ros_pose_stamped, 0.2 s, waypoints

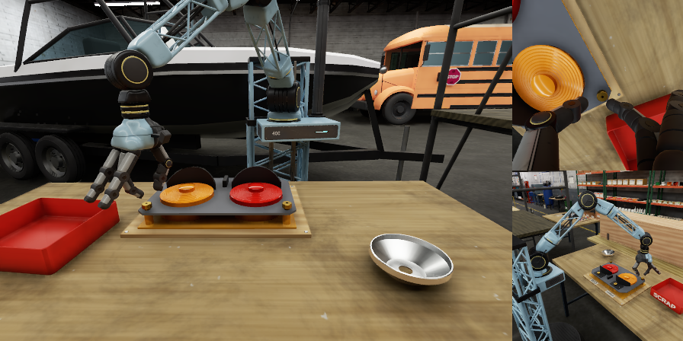R 627 -475 102, 0 1 -100, 77 -64 -1, 31, tips 0 -29 176, 30 122 159, 0 26 178, -30 122 159. Base. Camera 1264 -262 341, -95 10 -31, 11 99 -1
pose: {position: {x: 0.6272, y: -0.4747, z: 0.1017}, orientation: {x: -0.905, y: -0.425, z: 0.001, w: 0.004}}
gripper: {position: 0.0310}
thumb: {thumb_x: 0.0000, thumb_y: -0.0287, thumb_z: 0.1756}
index: {index_x: 0.0303, index_y: 0.1224, index_z: 0.1591}
middle: {middle_x: 0.0000, middle_y: 0.0256, middle_z: 0.1776}
ring: {ring_x: -0.0303, ring_y: 0.1224, ring_z: 0.1591}
base: {forward: 0.0000, left: 0.0000, turn_left: 0.000}

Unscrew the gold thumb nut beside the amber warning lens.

pose: {position: {x: 0.6332, y: -0.4805, z: 0.0965}, orientation: {x: -0.925, y: -0.381, z: -0.001, w: 0.000}}
gripper: {position: 0.0312}
thumb: {thumb_x: 0.0000, thumb_y: -0.0286, thumb_z: 0.1757}
index: {index_x: 0.0303, index_y: 0.1257, index_z: 0.1559}
middle: {middle_x: 0.0000, middle_y: 0.0252, middle_z: 0.1777}
ring: {ring_x: -0.0303, ring_y: 0.1257, ring_z: 0.1559}
base: {forward: -0.0001, left: 0.0000, turn_left: 0.000}
